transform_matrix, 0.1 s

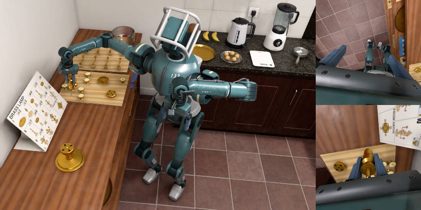R 293 -588 220, 0 0 -100, 55 -83 0, 29. L 382 228 443, 0 0 -100, 0 -100 0, 110. Base. Camera 1208 657 1407, -62 -39 -68, -57 82 4
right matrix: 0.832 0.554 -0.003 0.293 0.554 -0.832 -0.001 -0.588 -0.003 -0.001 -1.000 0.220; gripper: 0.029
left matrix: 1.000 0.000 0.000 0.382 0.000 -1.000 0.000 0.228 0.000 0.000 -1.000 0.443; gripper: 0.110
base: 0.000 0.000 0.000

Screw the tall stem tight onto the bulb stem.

right matrix: 0.571 0.821 -0.001 0.342 0.821 -0.571 0.007 -0.545 0.005 -0.005 -1.000 0.222; gripper: 0.000
left matrix: 1.000 0.000 -0.001 0.382 0.000 -1.000 -0.001 0.228 -0.001 0.001 -1.000 0.443
